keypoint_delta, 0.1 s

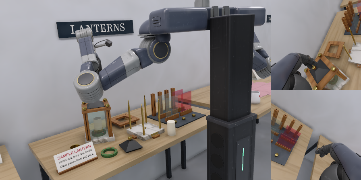R 548 176 1426, 0 100 0, -49 0 87, 96, tips 15 -12 123, 24 105 124, 6 106 125, -10 40 66, -22 39 59. L -208 188 1127, 0 100 0, -1 0 -100, 93, tips 15 8 124, 23 -100 125, 6 -101 125, -10 -40 66, -22 -39 60. Base. Camera 591, -2 23 97, 100 8 0

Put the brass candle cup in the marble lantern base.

R500500501t500500500i499500500m500500500r500500500l500500500 L478525497503500511487500491t500494500i501505500m500505500r500500500l501501500 B500500500
